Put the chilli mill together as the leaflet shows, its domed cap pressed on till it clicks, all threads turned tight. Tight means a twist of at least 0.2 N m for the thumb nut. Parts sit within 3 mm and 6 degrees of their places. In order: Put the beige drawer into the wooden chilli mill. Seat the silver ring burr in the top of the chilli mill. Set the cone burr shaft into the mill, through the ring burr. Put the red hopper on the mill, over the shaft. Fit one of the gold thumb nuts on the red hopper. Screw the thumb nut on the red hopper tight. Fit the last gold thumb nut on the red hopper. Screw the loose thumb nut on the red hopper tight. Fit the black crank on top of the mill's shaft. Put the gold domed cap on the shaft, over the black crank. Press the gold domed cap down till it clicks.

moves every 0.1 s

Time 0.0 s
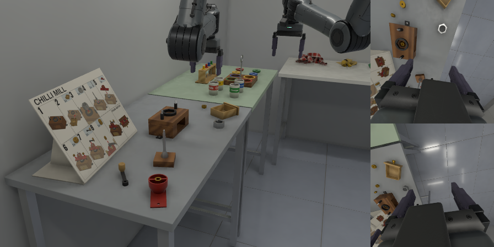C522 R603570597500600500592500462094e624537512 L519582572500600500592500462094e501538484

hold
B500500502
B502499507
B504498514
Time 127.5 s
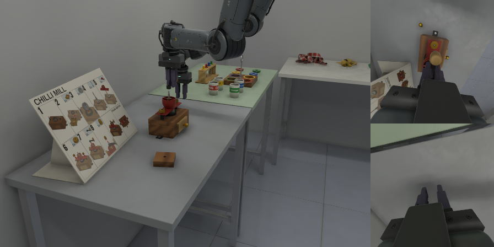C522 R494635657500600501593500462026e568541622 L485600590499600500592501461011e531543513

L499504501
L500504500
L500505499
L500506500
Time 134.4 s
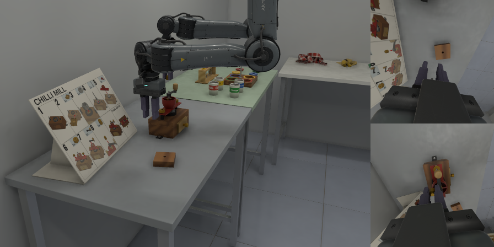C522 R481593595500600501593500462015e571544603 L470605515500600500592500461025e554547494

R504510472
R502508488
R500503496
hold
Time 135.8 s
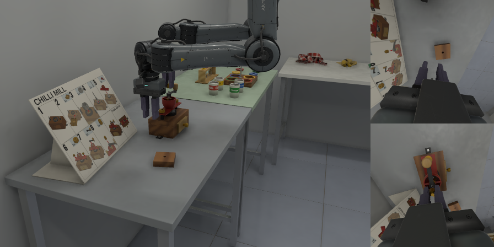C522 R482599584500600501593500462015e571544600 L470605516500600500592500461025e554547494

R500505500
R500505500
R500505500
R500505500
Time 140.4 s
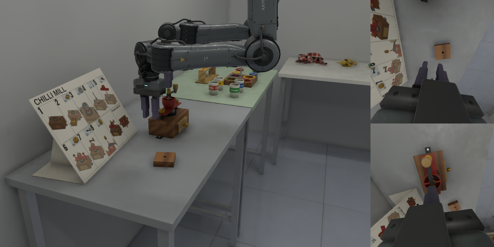C522 R482599584500600500593500462000e571544600 L470605515500600500592500461025e554547494

R500503500
R500505500
R500506500
R500506500
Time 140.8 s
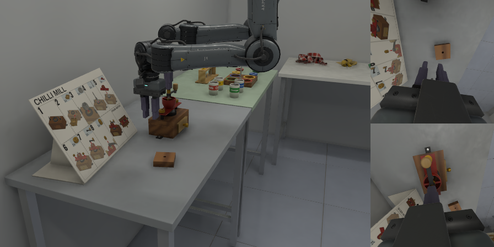C522 R482601584500600500593500462000e571544599 L470605515500600500592500461025e554547494

R501508501
R501510501
R501511501
R501512501
R501513501
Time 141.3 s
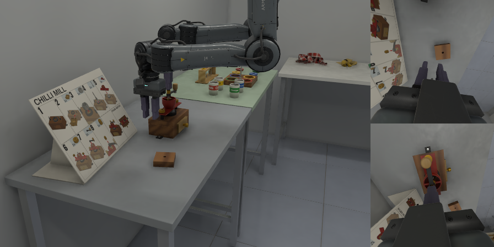C522 R482601584500600500593500462000e571544599 L470606516500600500592500461025e554546494

hold
R501510501
R501505501
R501501501
R501498501
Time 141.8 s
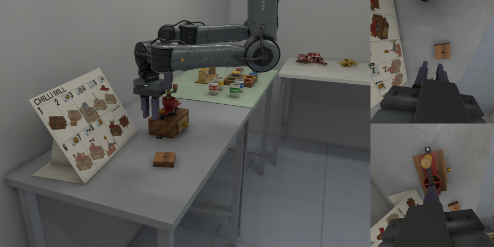C522 R482601584500600500593500462000e571544599 L470606515500600500592500461025e554547494

R500497500
hold
hold
hold
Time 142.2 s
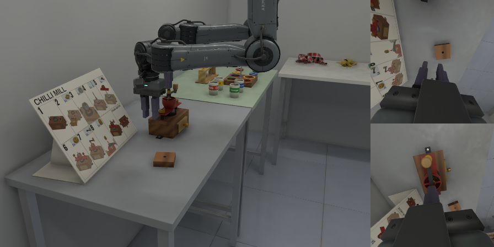C522 R482600584500600500593500462000e571544599 L470605516500600500592500461025e554547494

R514498500500500500540
R530495501500500500540
R546494501500500500540
R554493501500500500540
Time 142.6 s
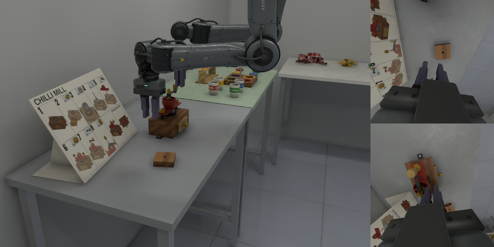C522 R497598584500600500593500462017e582546603 L470605516500600500592500461025e554547494

R558493501500500500540
R556493501
R544494500
R528496500
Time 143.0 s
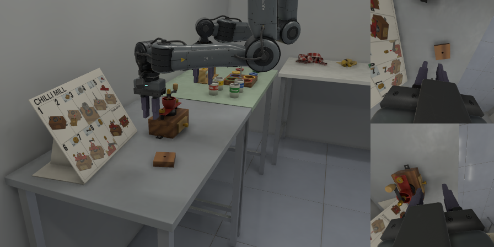C522 R517595584499600500593501462050e603546611 L471606516500600500592500461025e554547494

R513498500
hold
hold
hold
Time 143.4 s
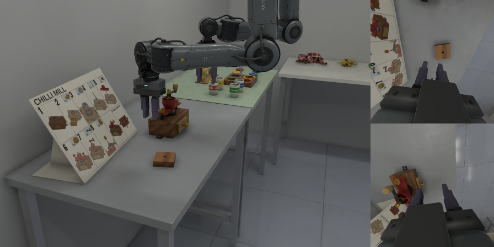C522 R520594584500600500592500462050e606546613 L470605515500600500592500461025e554547494

hold
hold
hold
hold
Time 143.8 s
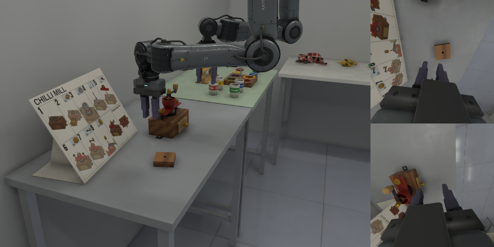C522 R520594584500600500592500462050e605546613 L470605515500600500592500461025e554547494

hold
hold
hold
hold
